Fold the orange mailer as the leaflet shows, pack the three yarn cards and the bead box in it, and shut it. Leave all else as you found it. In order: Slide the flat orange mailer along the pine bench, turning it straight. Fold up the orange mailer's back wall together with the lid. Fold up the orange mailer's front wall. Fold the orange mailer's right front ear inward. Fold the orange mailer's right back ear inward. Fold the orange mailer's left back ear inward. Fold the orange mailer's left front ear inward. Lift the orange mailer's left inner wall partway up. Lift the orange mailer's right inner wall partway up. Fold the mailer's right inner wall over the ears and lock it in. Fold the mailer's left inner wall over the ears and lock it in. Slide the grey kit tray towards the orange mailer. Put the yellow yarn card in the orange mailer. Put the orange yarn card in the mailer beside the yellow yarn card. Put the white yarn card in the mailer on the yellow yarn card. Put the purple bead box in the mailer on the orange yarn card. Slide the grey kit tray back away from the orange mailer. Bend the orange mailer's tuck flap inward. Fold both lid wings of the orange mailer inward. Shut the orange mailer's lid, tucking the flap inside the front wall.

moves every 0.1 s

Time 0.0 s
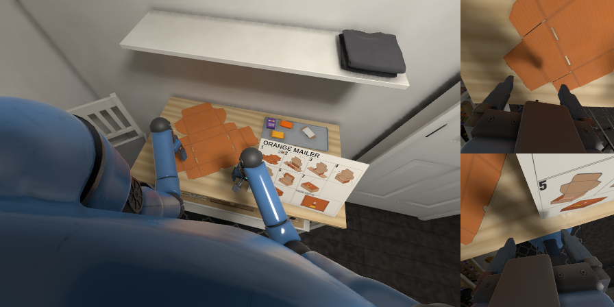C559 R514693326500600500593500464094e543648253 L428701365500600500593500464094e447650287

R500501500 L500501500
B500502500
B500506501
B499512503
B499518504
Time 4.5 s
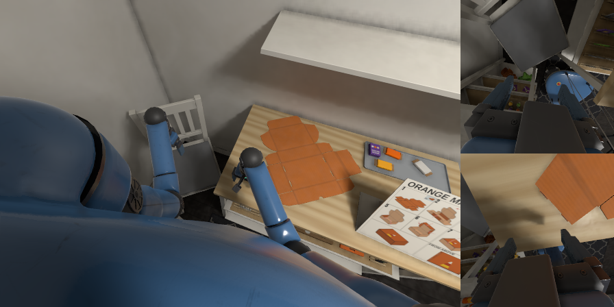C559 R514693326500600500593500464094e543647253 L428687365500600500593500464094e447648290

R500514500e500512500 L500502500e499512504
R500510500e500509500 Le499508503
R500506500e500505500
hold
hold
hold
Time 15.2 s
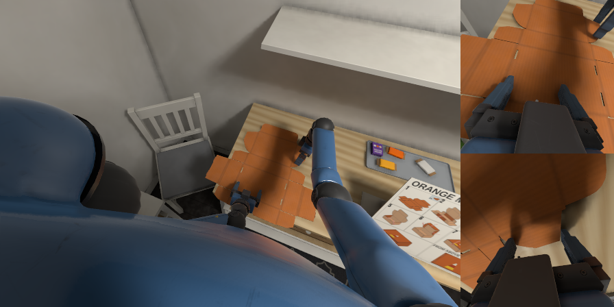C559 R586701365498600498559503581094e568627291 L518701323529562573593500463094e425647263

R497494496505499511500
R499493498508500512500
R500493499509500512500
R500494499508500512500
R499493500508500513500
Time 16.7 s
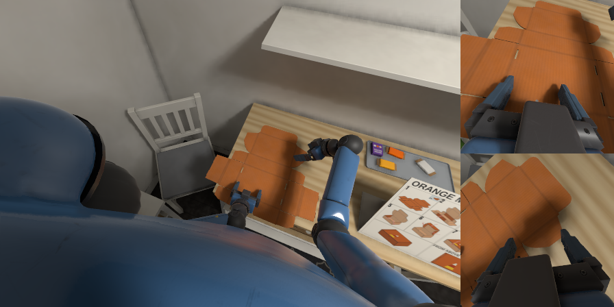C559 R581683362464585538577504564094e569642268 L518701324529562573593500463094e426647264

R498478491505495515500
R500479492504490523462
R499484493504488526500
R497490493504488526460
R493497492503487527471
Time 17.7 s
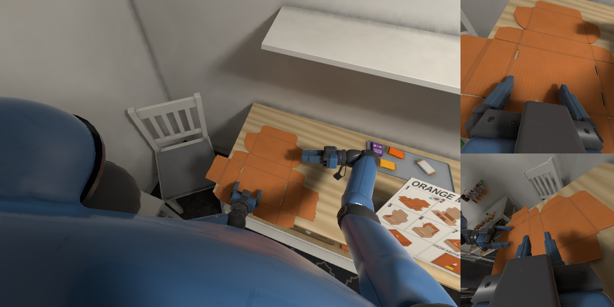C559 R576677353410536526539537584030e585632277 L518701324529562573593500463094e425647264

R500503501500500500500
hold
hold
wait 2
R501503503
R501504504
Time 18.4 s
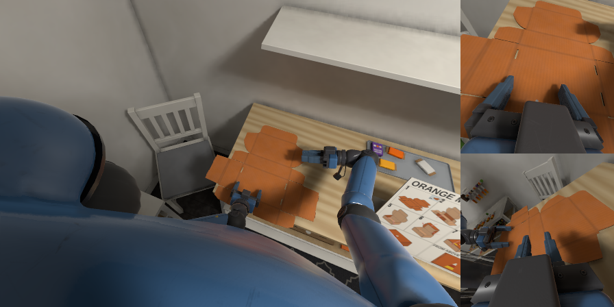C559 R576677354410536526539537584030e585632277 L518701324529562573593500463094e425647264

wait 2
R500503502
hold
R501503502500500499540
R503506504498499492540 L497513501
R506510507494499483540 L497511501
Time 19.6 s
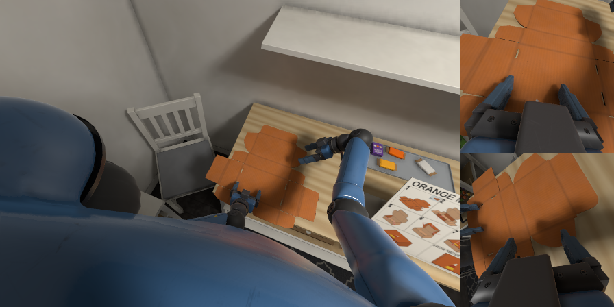C559 R581686359445582513554524581094e578632281 L518701323529563572593500463094e425647263

R510516511491498469500 L499502500
R510518512491498469500 L500501500
R511521513491498470500 L500500500
R510525513493499478500 L500498500
R508528513497499489500 L499499500500501500500
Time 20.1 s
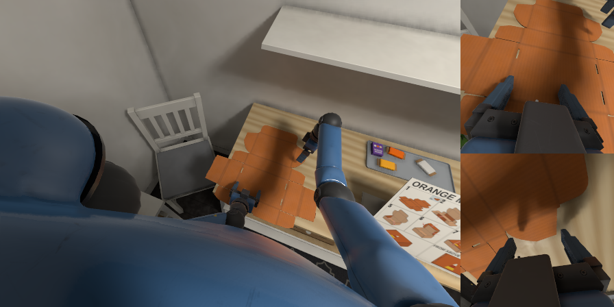C559 R587696366494600497559506580094e569625292 L517700323529564571593500463094e424647262

R504526507499500496500 L500507500
R501520499 L500515500
R498512493 L500513500
R496506490 L497514499
R495504491
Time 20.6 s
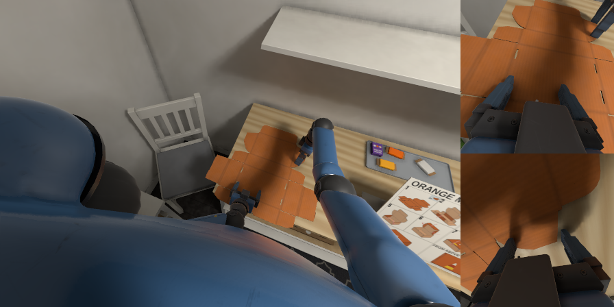C559 R587704367498600497560504580094e569624294 L518701323530562572592500462094e424647263

R497503496
R498503499
hold
hold
R498501499
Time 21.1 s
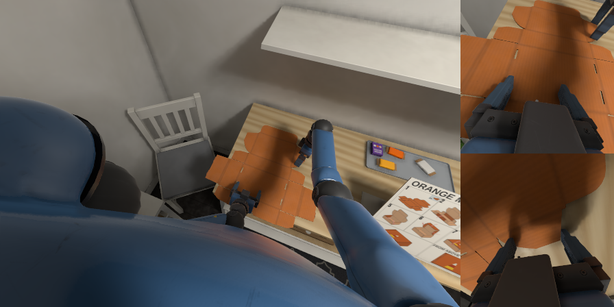C559 R586704365498600497560503580094e568626292 L518701323530562573592500462094e424647263

R498499498
R498498498
R498497497500499502500
R497495497503499506500
R497493497506499510500
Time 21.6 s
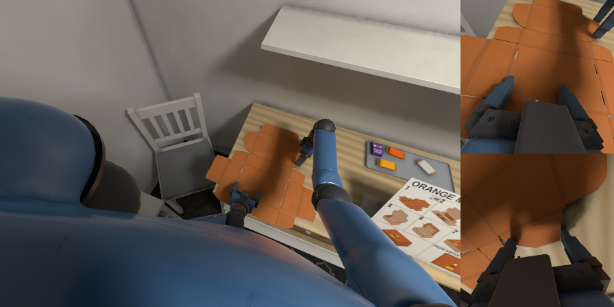C559 R586701364495600500560503580094e568629289 L518701323530562573592500462094e424647263

R497493496507500513500
R496493496508499513500
R496494497508499513500
R495494497508499513500
R494492496509501515500
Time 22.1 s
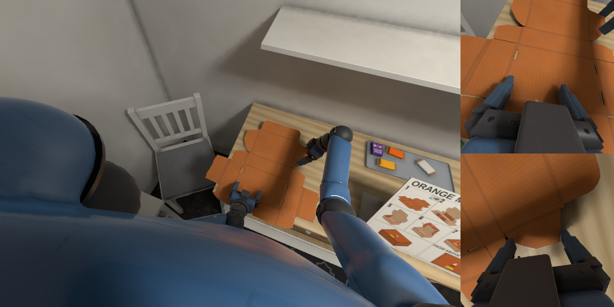C559 R586696363474595516559503581094e572634280 L518701323530562573592500462094e424647263

R494492496510503515500
R493494497506504510500
R493495498502506504500
R492495499500509502500
R492495501499510502500
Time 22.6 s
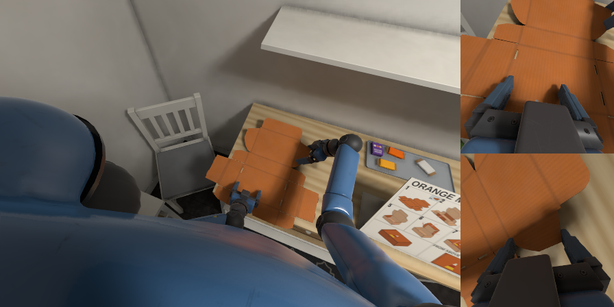C559 R584691362464588531568502573094e571639272 L518701323530562573592500462094e424647263

R492493501499511502500
R492490500500510502500
R493484495503506504500
R493478491506501508481
R495478490506495516500
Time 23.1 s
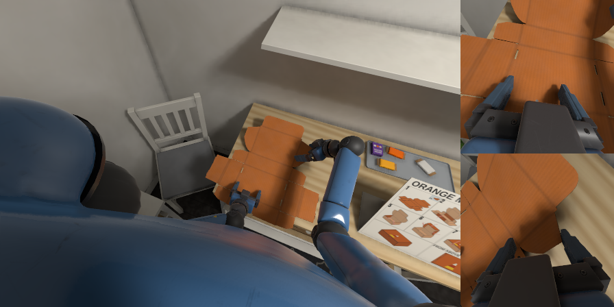C559 R581684361466586538578503562094e569643266 L518701323530562573592500462094e424647263

R498479490505490523462
R498483492504488526500
R496489493503488527460
R490498490503487528460
R488503491504487526466
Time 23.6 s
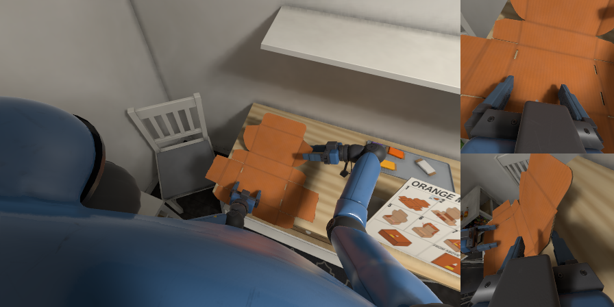C559 R579674355423554533555530578050e579638270 L518701323530562573592500462094e424647263

R490509493503490519500
R494513496501494511500
R496510498
R498506500
hold
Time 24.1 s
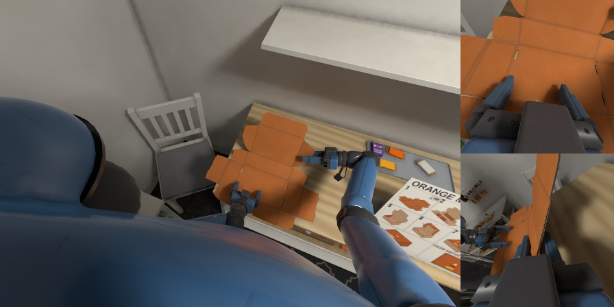C559 R577678353411537527540537584031e585633275 L518701323530562573592500462094e424647263

hold
R498501499499500500496
R497500497499500500470
R497501497
R498502499
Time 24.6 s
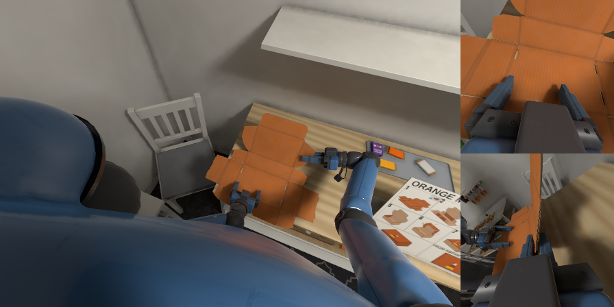C559 R576677352411536527541538583015e584634274 L518701323530562573592500462094e424647263

hold
R498501501501499499500
R495495493506500497500
R491487482512500494500
R487484472515500493500
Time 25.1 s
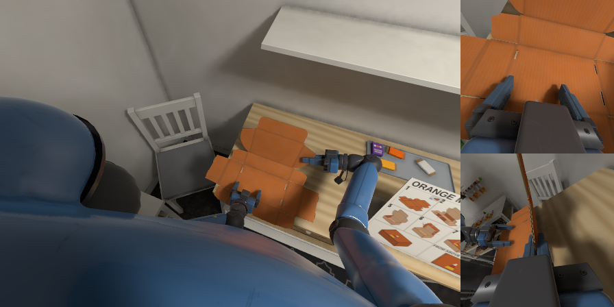C559 R574674347412537530542529586007e578640265 L518701323530562573592500462094e424647263

R484486465516499493500
R481493459522499491500
R478501453530499487500
R476511450535498485500
R476521449537498484500
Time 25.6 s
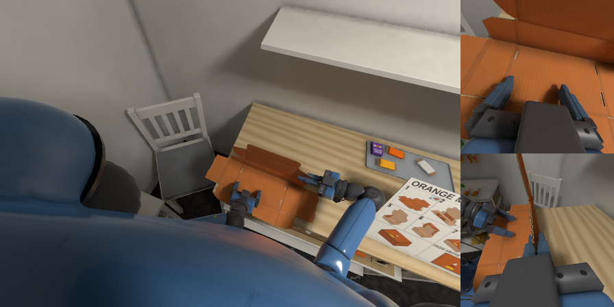C559 R566670326420536547544482588007e557651236 L518701323530562572592500462094e424647263

R478530453536496482500
R481538462533491479500
R486533476520483477500
R494515495496474476500
R500499509479476485500
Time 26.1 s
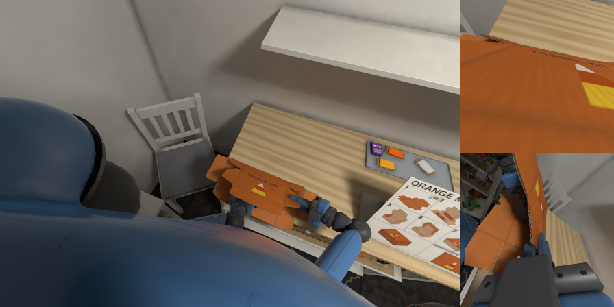C559 R558682308423541549504426568009e545651224 L518701324530562573592500462094e424647264

R505491519473492503500
R508489523473508517500
R509488525473515521500
R511490530469515520500
R515494540462512519500
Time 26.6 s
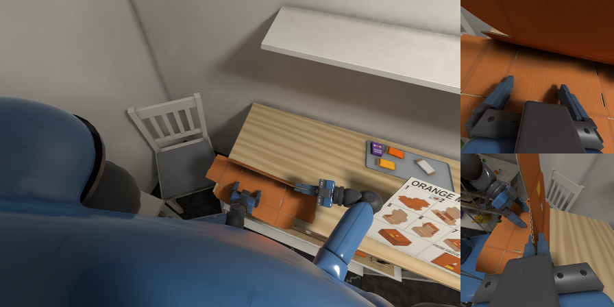C559 R562673318415540535523468592007e559651239 L518701324530562573592500462094e424647264

R518498548456510518500
R520501552454510518500
R518505548460508515513
R513509538472503510500
R508511528482500506535
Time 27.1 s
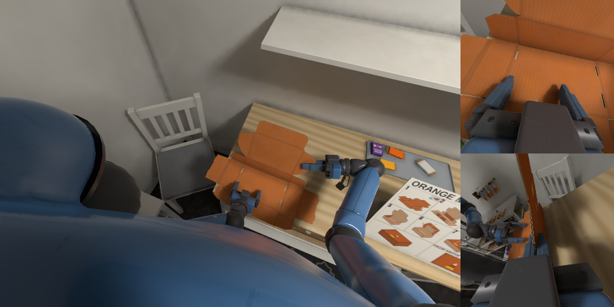C559 R572670340408532520533541585007e578640265 L518701323530562573592500462094e424647263

R505511524488499504500
R508509524491499503500
R525502515494501501500 L497509500
R548491502498505498500 L497501501
R546490496501506497500 L498498501
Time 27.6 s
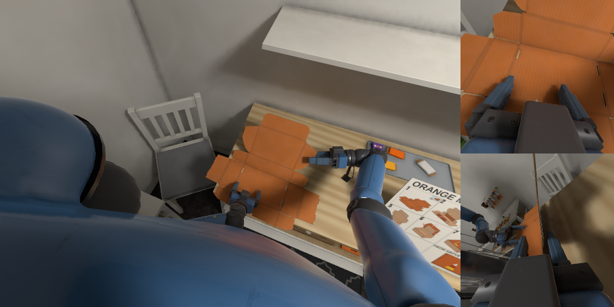C559 R584671348407531518532554578042e592627278 L517700322530563572592500462094e424647262

R522495496501503498500 L500497500
hold
hold
hold
hold
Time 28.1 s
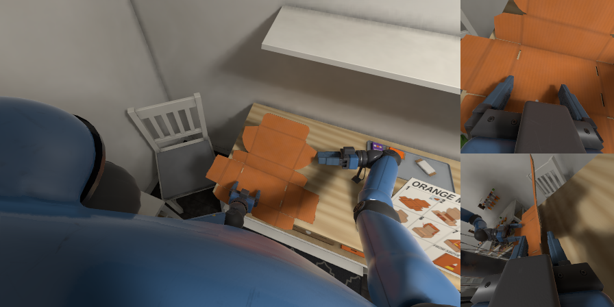C559 R589669347408533520535552578042e594626278 L517699323529564571592500462094e424647262

hold
R501502499 L500503500
hold
hold
hold
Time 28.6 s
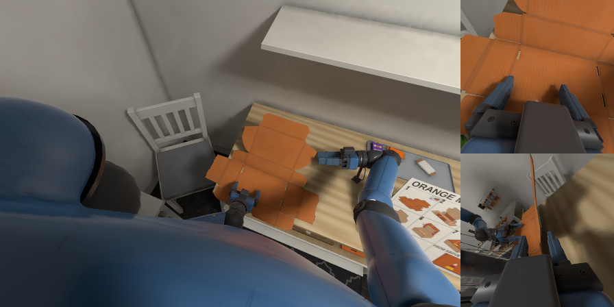C559 R589670347408532520535552578042e594627277 L517700323529564571592500462094e423647262

hold
R500501500 L500501500
R500497500e499496499 L500496500e499494499
R500489500e499487499 L500488500e499486499
R500480500e499482499 L500481500e499480499
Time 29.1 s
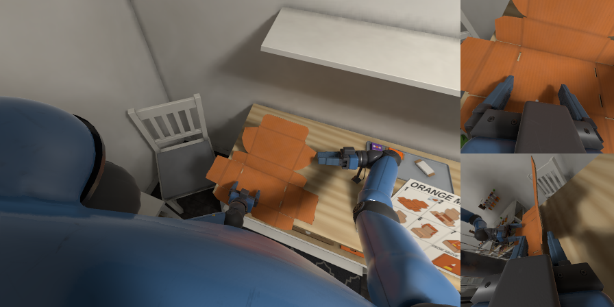C559 R589669347408532520535552577042e593627277 L516699323529564571592500462094e423647262

R500476500e498482498 L500476500e499479499
R500478500e498482498 L500477499e499479499
R500480500e499482499 L500480500e499480500
R500482500e499481499 L500483500e499480499
R500483500e500480500 L500484500e500480499
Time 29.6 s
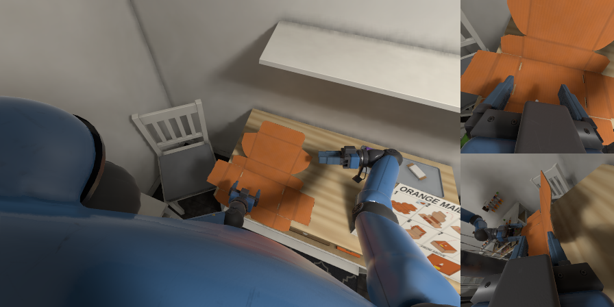C559 R589668347408533520535552577042e593627277 L517698323529564571592500462094e423647262

R500487500e501478501 L500487500e500480500
R500494500e501485502 L500494500e501487500
hold
hold
hold
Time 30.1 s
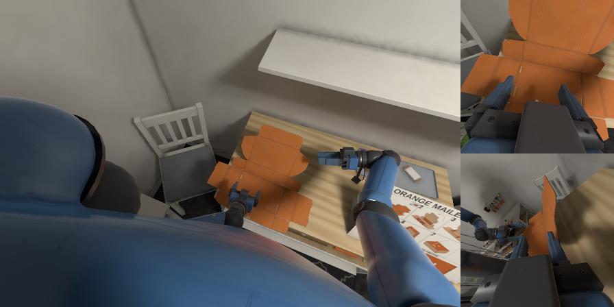C559 R589670347408532520535552578042e593627277 L517700323529564571592500462094e424647262

hold
R498507490504501494460 L501503501498500501500
R496512480507503489460 L501504503495500502500
R495513475509503487460 L502504504494501502500
R493516467512500483500 L503505506493501503500
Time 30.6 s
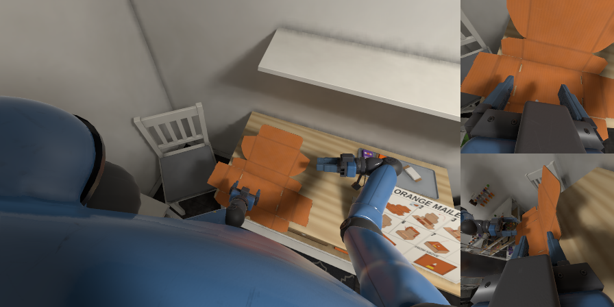C559 R588673340413543526544540580033e585638266 L517701324528569567592500461094e426647260

R491523457514497479468 L504507508491500504500
R490526451514495477500 L505509510489500505500
R490526450514493477500 L505510512487500506500
R487526451513493478500 L506511512486500506500
R485526453513496478500 L506511512486501506500
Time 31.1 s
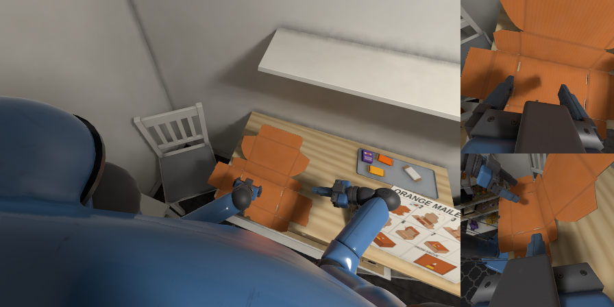C559 R582687314434567534544498590000e562651239 L520706330521584550592500461094e438650261

R477526458510498480500 L506511512487501506500
R466525463505499483500 L506510513487500506500
R459524469501501486500 L505510513486500506500
R455523473499502489500 L505511512486500506500
R453523475498502490500 L505513511488500506500
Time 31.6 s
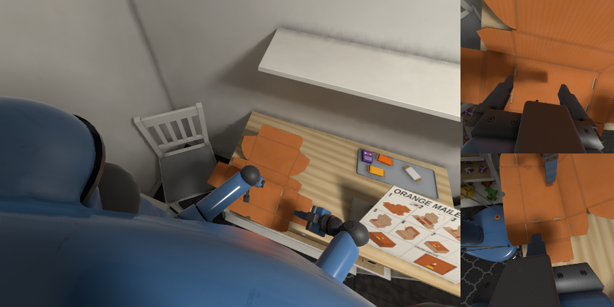C559 R567698295455580541540477589000e536648211 L523710336513595529592500460094e454652271

R453523475497503490500 L505514509490501505500
R460519478498503491500 L503513506493501503500
R469515482499502493500 L501511502
R473514485499502495500 L501510500
R473518489499501495500 L501510500
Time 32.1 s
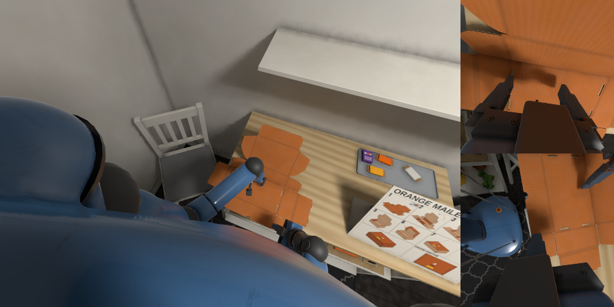C559 R544709283472588539540473588000e541639185 L524717340507598516591500459094e461651277

R473530498499501496500 L500510501
R476538505500501498500 L500511501
R486537508500500499500 L500516501
R495528506 L500517500
R498515503 L499512500
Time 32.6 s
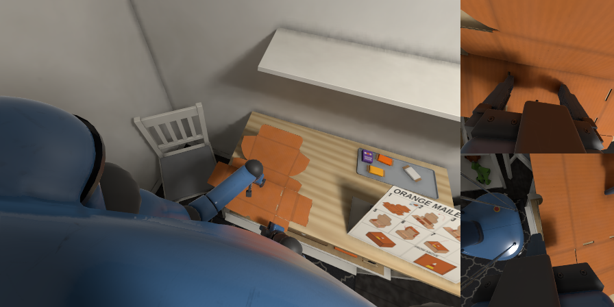C559 R534726284476589539539472588000e559642189 L524722340507598516591500459094e462651278

L499513500
R501502501
hold
hold
hold
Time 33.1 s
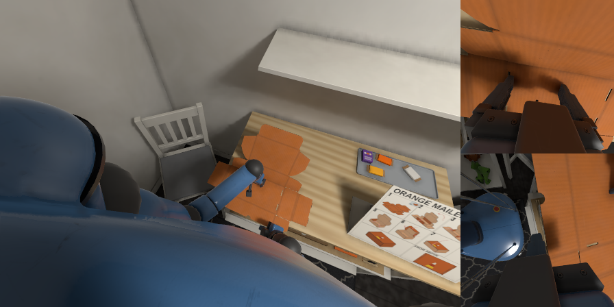C559 R534727284476589539539472588000e559642190 L525722341507598516591500459094e462651279

R501500502
hold
R501500502
hold
hold
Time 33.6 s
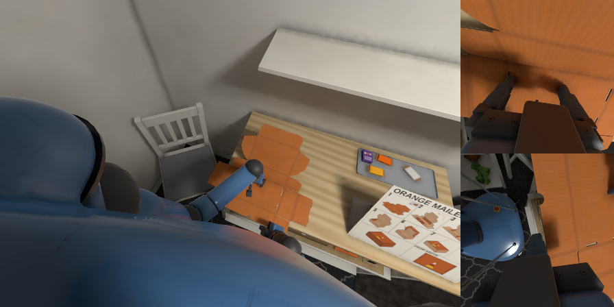C559 R534726285476589539539472588000e559642190 L525722341507598516591500459094e463651279

R503502506
R505502510
R504498509
R502492506
R502486507 L499513499499500500500
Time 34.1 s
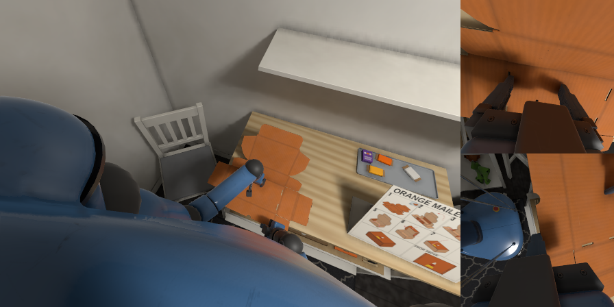C559 R535725286476589538539473588000e557642191 L525722341507598516591500459094e463651279

R503482509
R504478513
R506476517
R511478523
R515483529
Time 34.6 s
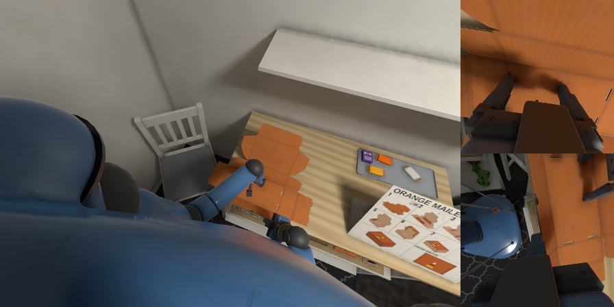C559 R538713292476589538538473588000e553643193 L525722341507598516592500460094e463651279

R517488533
R517494534500501500500
R516502532
R514507530
R512510524
